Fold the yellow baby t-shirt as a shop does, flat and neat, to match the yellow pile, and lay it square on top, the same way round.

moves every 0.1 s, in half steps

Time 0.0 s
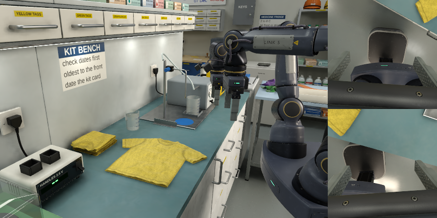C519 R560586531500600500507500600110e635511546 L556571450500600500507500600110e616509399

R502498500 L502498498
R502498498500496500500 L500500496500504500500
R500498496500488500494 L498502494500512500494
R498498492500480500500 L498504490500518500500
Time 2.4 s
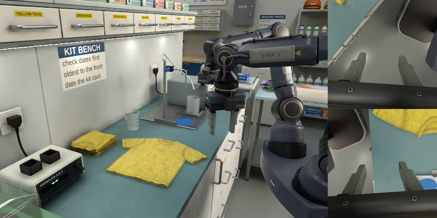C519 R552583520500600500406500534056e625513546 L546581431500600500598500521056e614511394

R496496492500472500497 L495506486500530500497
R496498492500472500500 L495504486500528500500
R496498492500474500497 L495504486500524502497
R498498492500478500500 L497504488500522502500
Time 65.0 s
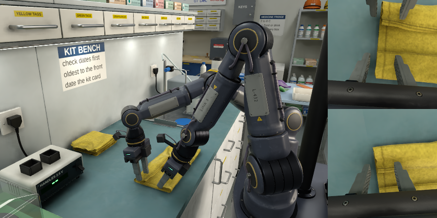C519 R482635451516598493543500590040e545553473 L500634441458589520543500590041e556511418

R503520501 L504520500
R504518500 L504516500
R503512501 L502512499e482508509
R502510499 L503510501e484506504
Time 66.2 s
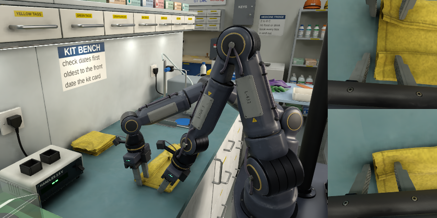C519 R482640451518598497543495590040e544556471 L501639441459588524543495590041e548513418

R506502504504500499493 L503504503502500499492
R507502506 L504504505
R506504504500500500496 L505504502497500499495
R504502505 L505504502
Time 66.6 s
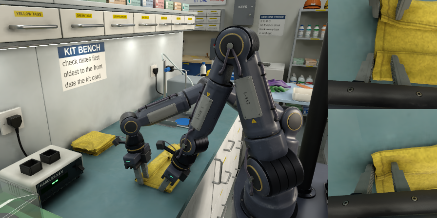C519 R483640452518598499543493590029e544556470 L501639442460588526543493590028e548513417

R504502505498500501496 L505504502498500501497
R505502507
R507504506500500500497 L505504502497500499497
L504504505
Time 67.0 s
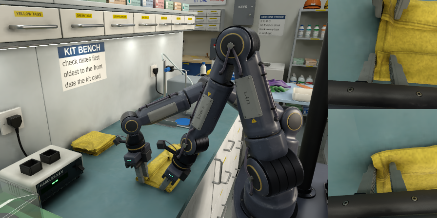C519 R483639453518598498543494590022e544555471 L501639443460588526543493590022e548513418

R504502505500500500496 L504504505497500499496
L506504504
R506504504500500500497 L505504502500500500496
R507504506 L505504502
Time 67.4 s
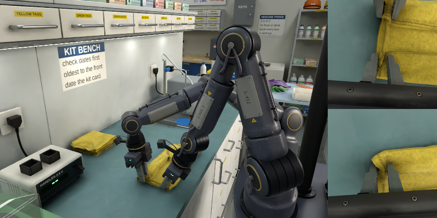C519 R483639453518598498543494590015e544555472 L502639444460588526543493590015e549513419

R505502507500500500496 L505504502498500501497
R505502507 L506504504
R507504506 L506504504
hold
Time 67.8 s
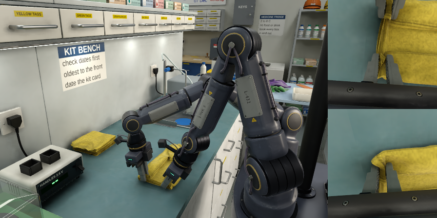C519 R484639454518598498543494590012e545554472 L502639444459588525543494590012e550513420

L505504502499502498500
hold
R503502503500500500496 L503504501499500498496
hold
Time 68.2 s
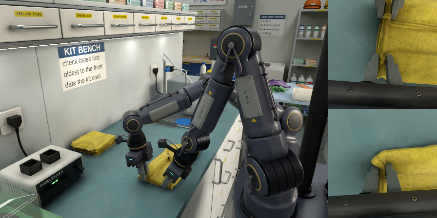C519 R484639454518598498543494590012e545554472 L502639445460588526543493590012e550513420

R503502503500500500496 L502504499498500501496
hold
hold
L504504499
hold
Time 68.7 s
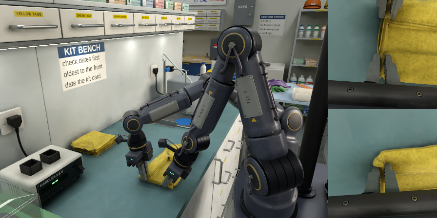C519 R484639454518598498543494590007e545553473 L502638445459588526543494590007e550513420

hold
hold
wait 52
Le501504508
Le503504514
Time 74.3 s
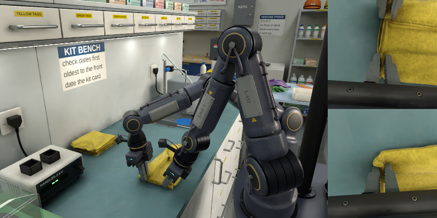C519 R484639454518598498543494590007e545553473 L502638445459588526543494590007e550513421

R503500501 L504500499
R503494503498500501500 L504494499496500500500
R503488503 L504488500
R504482505496500501500 L503482503494500502495
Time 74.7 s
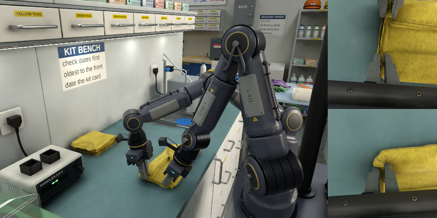C519 R484638455518598497543495590007e545552473 L503637445460588524543495590006e553512421

R506478504494500502500 L504480505
R505476507494500502500 L505478507494500502500
R505478507494500502500 L507478506494500502500
R505476509495500504500 L507476508493500505500
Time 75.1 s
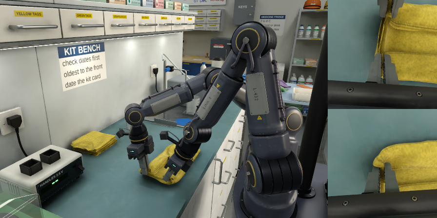C519 R485633456516598493543500590007e547549476 L503633446458588520543500590004e559511420

R508476510493500505500 L508476510493500505500
R510476509493500503500 L507476512493500505500
R509476514493500503500 L508476514493500503500
R508474516493500505500 L510476515493500503500
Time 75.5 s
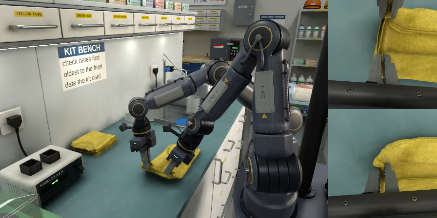C519 R486628458514598488543505590007e550544480 L504628449456588516543506590004e568510421

R512474521491500505500 L513474518491500505500
R515474524491500504500 L515474524491500505500e541502506
R517474528491500504500 L517474528491500505500
R517474528491500504500 L515476529491500504500
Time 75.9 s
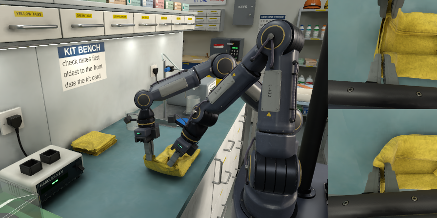C519 R489623464511598481543513590007e554538486 L507622454453587510543513589004e576510421

R518476530491500505500 L518478530491500504500
R518480532491500505500 L518480532491500505500
R519482533491500504500 L521482533489500506500
R519482533491500504500 L522482535489500504500
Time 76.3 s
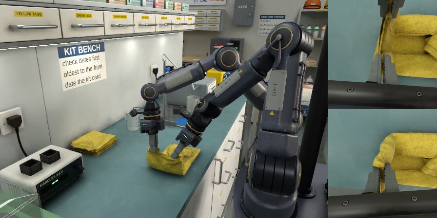C519 R492619471507596475542520588007e559532494 L511618461450586504542521588003e584512425

R520484535491500504500 L520484535491500504500
R522484535489500506500 L520486535491500505500
R522486536489500506500 L520486537491500505500
R523486538491500504500 L523488538489500504500
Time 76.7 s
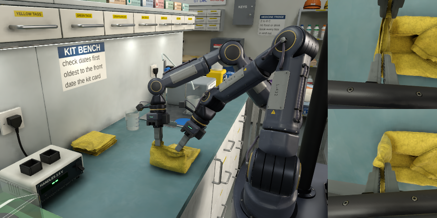C519 R497616478504594467541528587007e565528502 L515615469447585498541528587003e590515429

R521490539491500504500 L523490538489500504500
R520494537491500505500 L521494539489500506500e509514524
R522498536491500505500 L520498537491500505500e500512523
R520500537491500504500 L520502535493500503500e501514525
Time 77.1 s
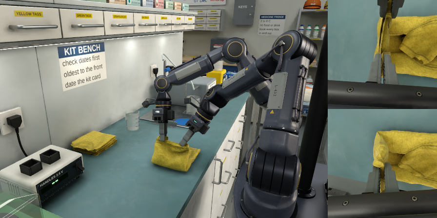C519 R501615487500592461540535584007e570526509 L519615477444582492540536584003e593518434

R520502537491500504500 L522504535493500503500e504516528
R522506535491500504500 L522506535491500505500e508520531
R520508535493500503500 L520508535491500505500e511524534
R518510532493500505500 L519510533493500503500
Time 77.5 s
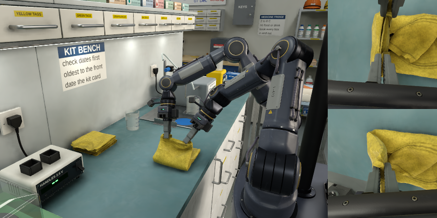C519 R505617495498589455539542582007e574526516 L523616485442580486539542582003e594522441

R518512530493500505500 L518512530493500503500
R518512530493500503500 L517512528493500505500
R517510528493500503500 L517512528493502505500
R516512526493500503500 L516512526493502503500
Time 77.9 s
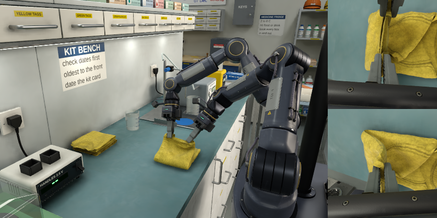C519 R508619501496587450538547579007e577527521 L527619491439577483538548579003e597528447

R515512522495500504500 L513512523494500502500
R513514523495500504500 L513514523494500502500
R512514521494500502500 L512514521494500502500
R511516519494500502500 L511514517494500502500
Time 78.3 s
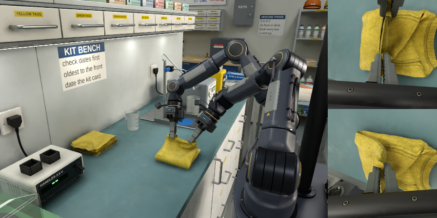C519 R511623506494584447537552577007e579529526 L529622497438576479537552577003e598533452

R510514515494500502500 L510514515495500504500
R509512514496500501500 L511514513497500503500
R509512514496500501500 L511514513496500501500
R509512512497500503500 L509512512496500501500
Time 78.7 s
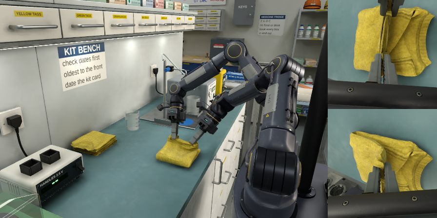C519 R513626510493582444536555575007e579531529 L531625500437574476536555575003e599537456

R507510508 L505508509496500501500
R505504502498500501500 L503504503
hold
hold
hold
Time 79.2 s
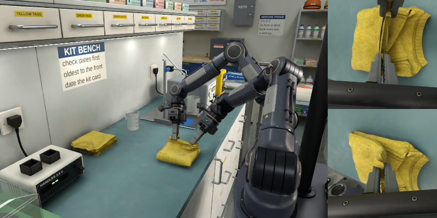C519 R514627511492582443536556575007e579532531 L532626501437573476536556575003e599539458

hold
R499500496 L500498496
L500498494
R500498496
R500498496
hold
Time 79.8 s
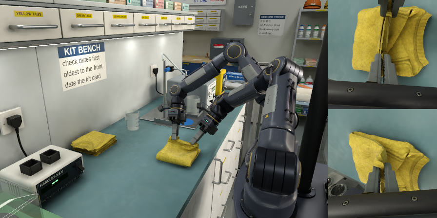C519 R513627510492582443536556575007e579532531 L532626501437573476536556575003e599539457

hold
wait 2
Le487494500
Le474488499
R502500499 L501500497e470488501
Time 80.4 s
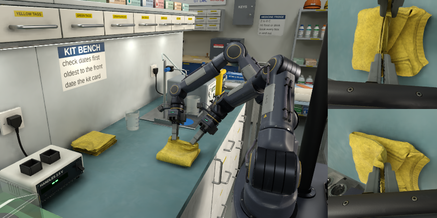C519 R513627510492582443536556575007e579532531 L532626501437573476536556575003e597538457

R504506505498500501500 L504508505498500501500e482504509
R509514512496500501500 L509516512497500503500e496518518
R510520515495500504500 L510520515493500505500e503530525
R511520517493500505500 L510520515493500503500e505534524
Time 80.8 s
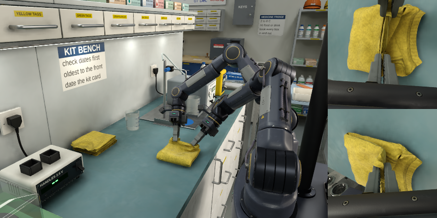C519 R515631513491580440535559573007e579534533 L533630504435571473535559573003e595540460

R509520514493500503500 L509520512494500502500e503532520
R508516510494500502500 L508518510496500501500
R506512504 L507512506
R503506503 L503508503498500501500
